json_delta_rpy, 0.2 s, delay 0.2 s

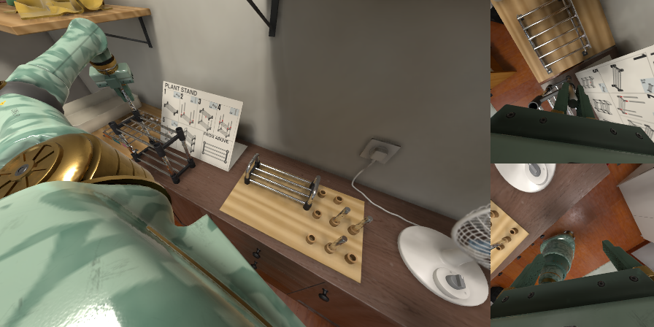R 341 -334 1052, 0 0 -100, -18 -98 0, 110. L 221 827 1067, 11 25 -96, 92 -39 0, 15. Base. Head 46 49. Camera 118 56 1379, 46 47 -75, 72 -70 0

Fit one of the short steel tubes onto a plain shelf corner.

{"left": {"position": {"x": 0.2, "y": -0.2, "z": 0.4}, "grip": 0.00}}
